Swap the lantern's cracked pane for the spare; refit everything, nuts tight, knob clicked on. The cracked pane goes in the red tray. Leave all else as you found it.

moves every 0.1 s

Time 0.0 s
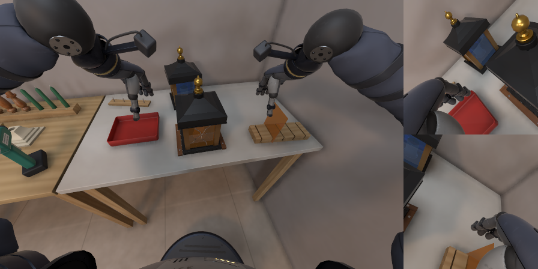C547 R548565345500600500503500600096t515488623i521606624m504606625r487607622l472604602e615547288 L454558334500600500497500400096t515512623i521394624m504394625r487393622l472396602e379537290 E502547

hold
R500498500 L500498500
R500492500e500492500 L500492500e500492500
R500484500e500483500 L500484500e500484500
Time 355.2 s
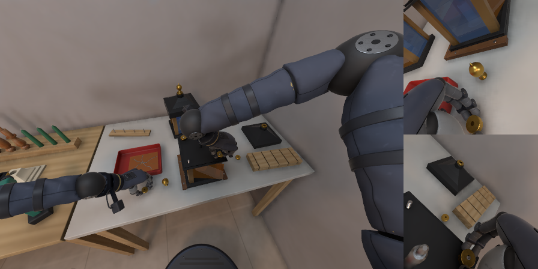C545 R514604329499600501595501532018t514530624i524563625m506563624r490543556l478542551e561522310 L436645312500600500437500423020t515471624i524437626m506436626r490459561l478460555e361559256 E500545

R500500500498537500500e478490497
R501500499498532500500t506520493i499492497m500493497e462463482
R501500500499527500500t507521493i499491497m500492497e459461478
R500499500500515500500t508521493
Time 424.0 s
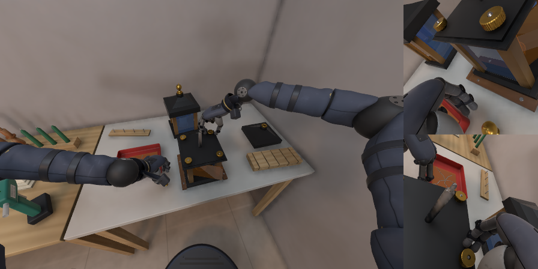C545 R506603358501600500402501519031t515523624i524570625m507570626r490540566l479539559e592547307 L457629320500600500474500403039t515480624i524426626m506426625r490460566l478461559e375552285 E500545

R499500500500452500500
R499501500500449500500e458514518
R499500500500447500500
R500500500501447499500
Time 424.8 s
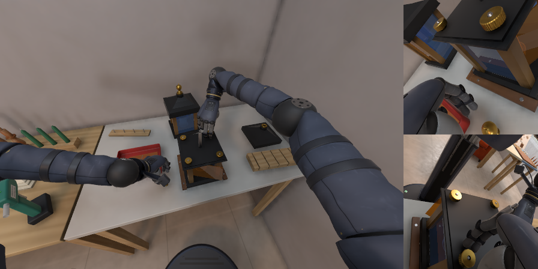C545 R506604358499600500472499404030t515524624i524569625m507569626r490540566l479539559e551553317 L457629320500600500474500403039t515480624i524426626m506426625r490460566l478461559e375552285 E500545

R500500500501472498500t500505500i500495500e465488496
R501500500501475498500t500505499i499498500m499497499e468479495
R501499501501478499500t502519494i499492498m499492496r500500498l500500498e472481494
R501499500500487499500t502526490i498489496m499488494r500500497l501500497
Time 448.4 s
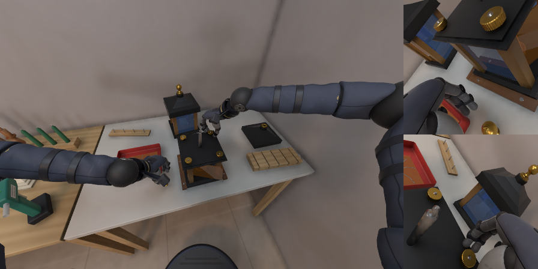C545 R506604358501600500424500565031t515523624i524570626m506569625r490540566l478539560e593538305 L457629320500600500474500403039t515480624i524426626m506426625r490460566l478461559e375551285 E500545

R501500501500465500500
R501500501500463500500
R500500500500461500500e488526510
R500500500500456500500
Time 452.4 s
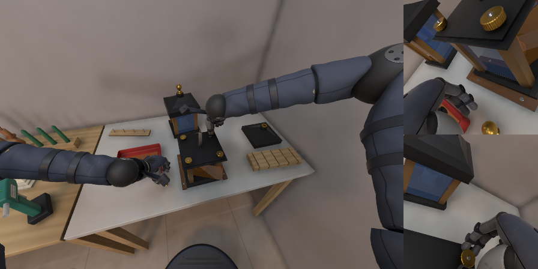C545 R506604358500600500518500598019t516529624i524563625m506563625r490542557l478541552e573524309 L457629320500600500474500403039t515480624i524426626m506426625r490460566l478461559e375551285 E500545

R501500500500556500500t500510498m500497499
R501500500500555500500t501509498r500501499
R501500500500555499500
R501500500500555499500t501504499i499499499m500499500
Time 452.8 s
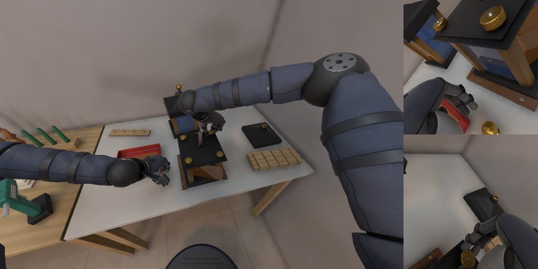C545 R506604358500600501584500555019t515529624i524562626m506563625r490543556l478541551e555530314 L457629320500600500474500403039t515480624i524426626m506426625r490460566l478461559e375551285 E500545

R501500500500555500500t501501499m500501500r500499503l501499502
R500499500500555500500r500498504l501499503e472535506
R501500500500555500500t501506499i500497499m500498499r500498504l501499503e474530503
R502501499499555500500t501512498i499494499m500494498e471514498
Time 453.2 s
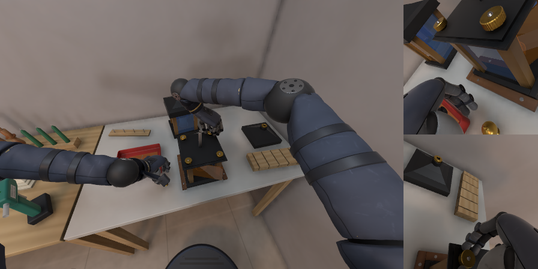C545 R506604358500600500599500486021t515528624i524563625m506565625r490541559l478540554e542542316 L457629320500600500474500403039t515480624i524426626m506426625r490460566l478461559e375551285 E500545

R500499500500541500500t502522493i499490497m500490496e477501495
R500499500501519500500t505531488i498486495m499487495r499501498l500501499
Rt505525491i498488496m499490496l500501498
Rt504519494i498490497m500492497r500501497
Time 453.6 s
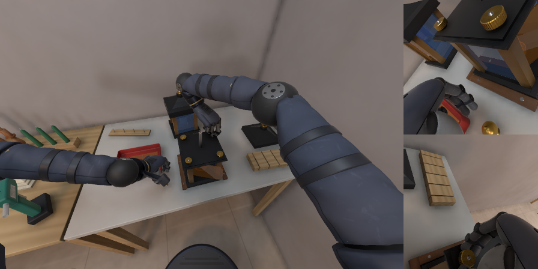C545 R506604358500600501582500443017t514530624i524562625m506563625r490541559l478541554e536542315 L457629320500600500474500403039t515480624i524426626m506426625r490460566l478461559e375551285 E500545

Rt504514496i498493498m500495498
Rt501507498i499497499m500497499r500500499
Rt499500500i500499500m499500500r500500501l500500501
Rt499499500i500501500m500501500
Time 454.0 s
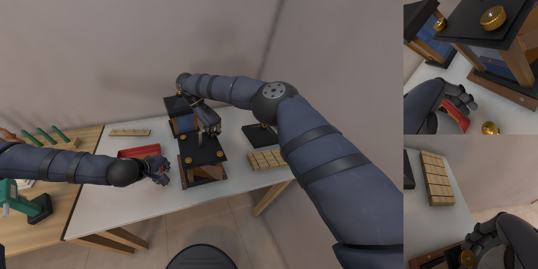C545 R506604358500600501582500443020t514528624i524563626m505563625r490542558l478541553e536542315 L457629320500600500474500403039t515480624i524426626m506426625r490460566l478461559e375551285 E500545

Rt500498500i500503500m500503500
R500500500t500497500i500504500m500504500
Ri500504500m500504500
Ri500504500r500499501l500499501
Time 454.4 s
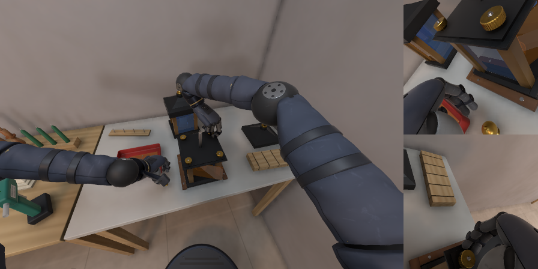C545 R506604358500600501582500443027t514525624i524567625m505567625r490542559l478541554e536542315 L457629320500600500474500403039t515480624i524426626m506426625r490460566l478461559e375551285 E500545

Rt501499500r500500503l500500502
Rm501501500r500500504l500500502
Rl500500502
R500501499499486500500m501501500r500500502e507499501
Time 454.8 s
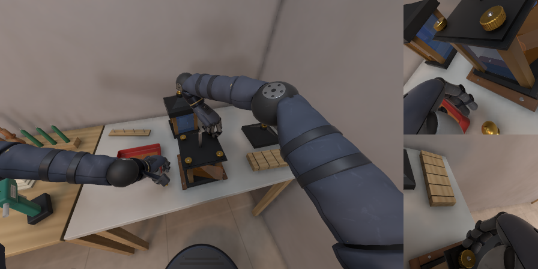C545 R506604358500600501582500443029t515525624i524569625m506569625r490542562l478541556e536542315 L457629320500600500474500403039t515480624i524426626m506426625r490460566l478461559e375551285 E500545

R501501499499464500500r500500502l500500502e521501504
R501500500500449500500e532499504
R500500500501445500500r500500502e530483500
R500500500500445500500t499499500r500499501
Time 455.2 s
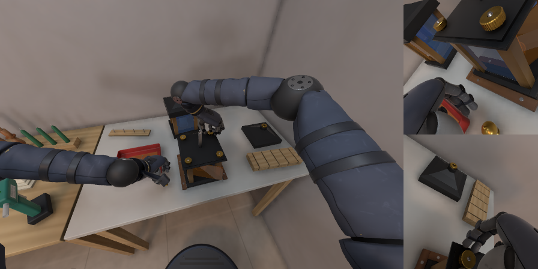C545 R506604358500600501599500514029t515525624i524569625m507569625r490541565l478541558e547539316 L456629320500600500474500403039t515480624i524426626m506426625r490460566l478461559e375551285 E500545

R500500499500445499500r500499501l501499501
R500500499500459499500r500499501l501498502e527485496
R500500499500481500500l501499501
R500500500
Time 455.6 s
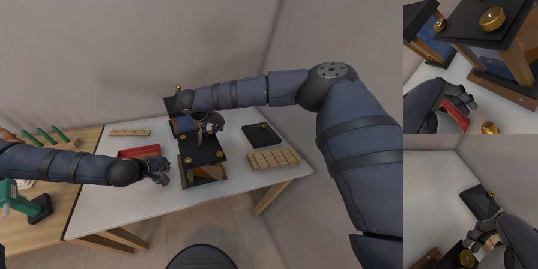C545 R506604358500600501581500558030t515524624i524569625m507569625r490540566l479539559e557533314 L456629320500600500474500403039t515480624i524426626m506426625r490460566l478461559e375551285 E500545

Rt500501500i499499500
Rt500505500i499495500m500496500l500500501
Ri500495500
Rt500505500i500495500m500496500
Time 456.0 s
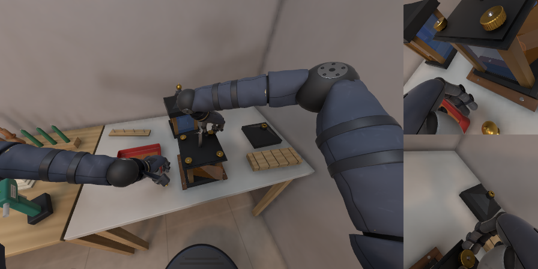C545 R506604358500600501582500558024t515527624i523565626m507566625r490540566l479539560e557533314 L457629320500600500474500403039t515480624i524426626m506426625r490460566l478461559e375551285 E500545

Rt500501500i500499500m499500500
Rt501516495i499493498m499494498r500500499l500500498
Rt503531487i498486494m499487494r500500497
Rt504538482i497482492m500484492l501500497
Rt505538481i497481492m500484492r500500497
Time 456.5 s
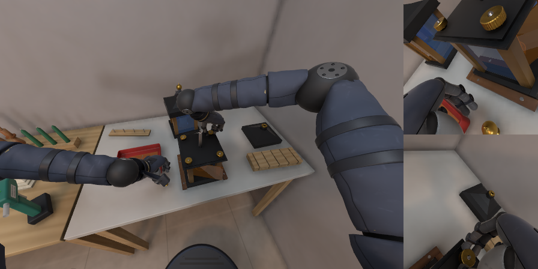C545 R506604358500600500582500558017t515531624i524563625m506563624r490540564l479539558e557533314 L457629320500600500474500403039t515480624i524426626m506426625r490460566l478461559e375551285 E500545

R502499501500514500500t504538481i497479492m499483492r500500497l501501498
R502499501500536500500t504537482i497480493m499484493r500500497l501500498
R501499501500551500500t504534484i497482494m499486494r500500497l500500498
R501499500500556500500t504529488i498487495m501490496r500500497l500500498
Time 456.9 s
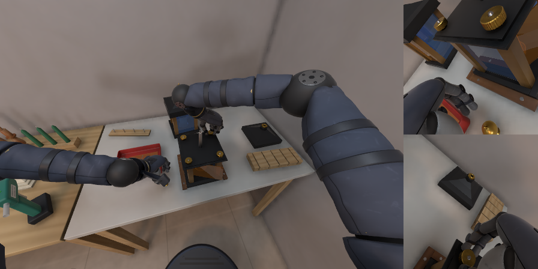C545 R506604358500600500598500518016t513531624i523562625m505562624r490540560l479540555e549538316 L457629320500600500474500403039t515480624i524426626m506426625r490460566l478461559e375551285 E500545

R502500500500556500500t504521493i499490497m500492497l500500498e469520501
R502500499500555500500t505513496i499494498m501496498r500500498e469507497
R501499499500541500500t503507498i499498499m500497499r500500499e475498496
R500499499500519500500t503501500i499501500m499499500r500500501l500500501
